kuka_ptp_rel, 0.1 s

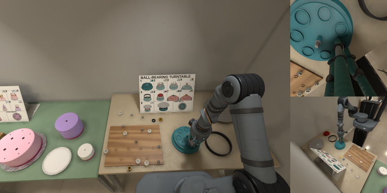R joints 83 -86 49 126 -1 6 1, 372 -139 70, 0 0 -100, 0 -100 0, 23. Torso joints 874. Base. Camera 18 167 888, 68 -2 -73, -3 -100 0

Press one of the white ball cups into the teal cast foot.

PTP_REL {A1 -0.04, A2 0.06, A3 0.48, A4 -0.23, A5 0.01, A6 -0.26, A7 0.10}
GRIP(14.3)
